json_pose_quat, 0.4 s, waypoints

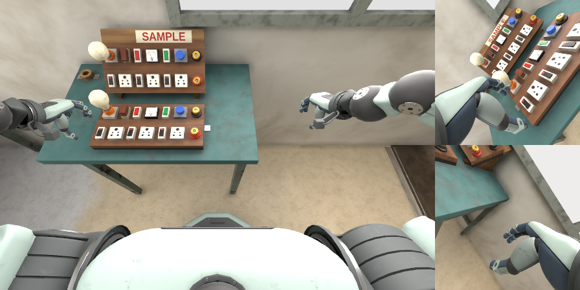R 447 -277 102, 0 0 -100, 98 17 0, 49, tips 12 8 104, 20 70 105, 5 70 105, -8 34 55. L 404 385 128, 0 0 -100, -99 13 0, 63, tips 13 -2 104, 20 -77 105, 5 -77 105, -8 -33 56. Base. Head 0 63. Camera 116 -1 572, 45 0 -89, 0 -100 0
{"right": {"position": [0.447, -0.277, 0.102], "rotation": [0.001, -0.643, -0.766, 0.002], "gripper": 0.049, "thumb": [0.012, 0.008, 0.104], "index": [0.020, 0.070, 0.105], "middle": [0.005, 0.070, 0.105], "ring": [-0.008, 0.034, 0.055]}, "left": {"position": [0.404, 0.385, 0.128], "rotation": [0.001, 0.659, -0.752, 0.002], "gripper": 0.063, "thumb": [0.013, -0.002, 0.104], "index": [0.020, -0.077, 0.105], "middle": [0.005, -0.077, 0.105], "ring": [-0.008, -0.033, 0.056]}, "base": [0.000, 0.000, 0.000], "head": [-0.001, 1.100]}

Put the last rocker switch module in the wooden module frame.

{"right": {"position": [0.448, -0.277, 0.102], "middle": [0.005, 0.070, 0.106]}, "left": {"position": [0.394, 0.466, 0.135], "rotation": [0.001, 0.642, -0.767, 0.000], "thumb": [0.012, -0.001, 0.104]}}
